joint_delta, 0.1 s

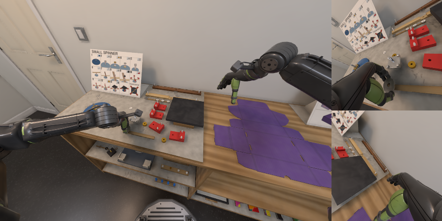R joints 99 61 -82 100 78 -73 32, 539 -287 207, 0 1 -100, 99 15 0, 96, tips 15 -12 123, 21 106 124, 4 106 125, -13 107 122, -28 104 102. L joints 79 54 -89 125 44 -86 89, 460 207 48, 0 0 -100, -96 -27 0, 34, tips 15 -21 124, 24 -70 125, 6 -70 125, -10 -40 61, -21 -39 56. Torso joints 379. Base. Head 0 44. Camera 105 -1 512, 72 0 -69, 0 -100 0

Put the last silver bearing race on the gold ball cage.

R501500500500501499500500t500500500i500500500m500500500r500500500l500500500 L525503511506531485489485t501489498i499506499m500505498r500500498l500500498 B500500500
